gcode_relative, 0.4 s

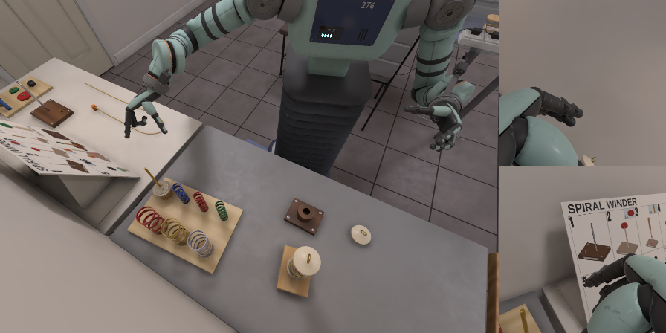R 447 -500 225, 62 18 -76, 28 -96 0, 60, tips 13 -11 103, 13 89 104, 5 36 62. L 412 152 311, 39 -91 14, -92 -39 -1, 81, tips 13 10 103, 18 -89 104, 3 -89 105. Camera 784 -149 681, -51 -11 -85, -16 99 -3

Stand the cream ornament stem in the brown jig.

T1 G91 G1 X0.7 Y-0.1 Z-20.1 A0.0 B0.0 C0.0 S49.4
T1 M100 (thumb) 0.2 8.7 -0.1
T1 M100 (index) -1.7 -10.1 -1.4
T2 G91 G1 X0.2 Y-0.3 Z0.5
